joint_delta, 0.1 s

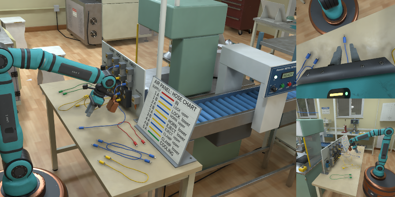R joints 20 -6 120 5 94 5, 444 -116 96, -41 24 -88, 45 89 3, 26. Camera -534 -1411 984, 68 59 -44, 68 -73 5

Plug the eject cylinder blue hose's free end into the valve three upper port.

R520504529514467563500
